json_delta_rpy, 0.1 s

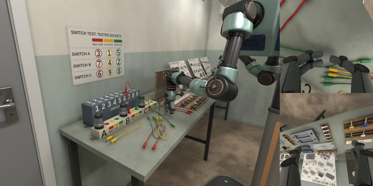R 428 -293 223, 42 -15 -89, -6 98 -19, 126, tips 0 -75 146, 12 74 147, -12 74 147. L 353 320 30, 0 0 -100, -90 44 0, 14, tips 0 16 130, 12 -15 131, -12 -15 131. Base. Camera -305 993 420, 79 -54 -28, -56 -83 1

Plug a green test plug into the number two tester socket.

{"left": {"position": {"x": -7.9, "y": 6.4, "z": 0.1}, "rotation": {"roll": -0.1, "pitch": 0.2, "yaw": 0.8}}}
